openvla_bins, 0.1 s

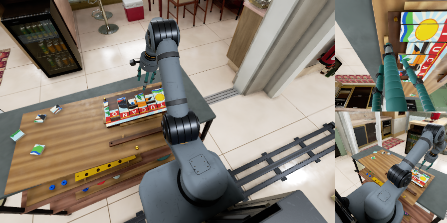R -138 -174 945, -27 51 82, 83 56 -8, 71. Base. Camera 767, 0 -57 -82

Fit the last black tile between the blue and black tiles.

122 126 130 129 145 152 142 128 128 128
